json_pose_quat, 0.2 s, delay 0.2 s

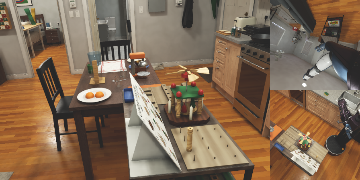R 469 155 721, 45 71 55, -5 63 -77, 81, tips 13 -11 103, 20 89 104, 5 89 105, -8 34 56, -18 32 50. Base. Camera 659 855 617, 33 -85 -40, -94 -34 -5
{"arm": {"position": [0.469, 0.155, 0.721], "rotation": [0.877, -0.422, 0.217, -0.076], "gripper": 0.081, "thumb": [0.013, -0.011, 0.103], "index": [0.020, 0.089, 0.104], "middle": [0.005, 0.089, 0.105], "ring": [-0.008, 0.034, 0.056], "little": [-0.018, 0.032, 0.050]}, "base": [0.000, 0.000, 0.000]}

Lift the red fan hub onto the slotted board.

{"arm": {"position": [0.518, 0.052, 0.638], "rotation": [0.651, -0.027, 0.750, 0.113], "thumb": [0.013, -0.010, 0.103], "index": [0.019, 0.089, 0.104], "ring": [-0.009, 0.034, 0.056], "little": [-0.017, 0.032, 0.051]}}
